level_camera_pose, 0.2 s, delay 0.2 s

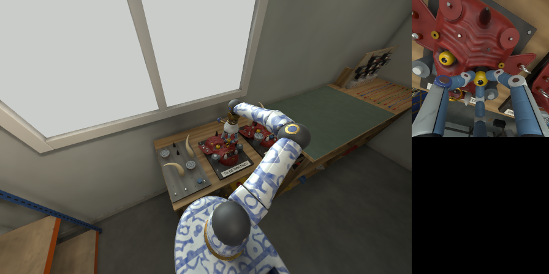R 149 654 602, -1 100 0, 93 1 36, 23, tips 0 -19 146, 17 10 146, -17 9 146. Base. Camera 1612, 0 72 69, 100 0 0
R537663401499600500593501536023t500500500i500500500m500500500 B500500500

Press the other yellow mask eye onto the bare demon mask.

R538666401500600500593500536008t500508497i490495495m509494495
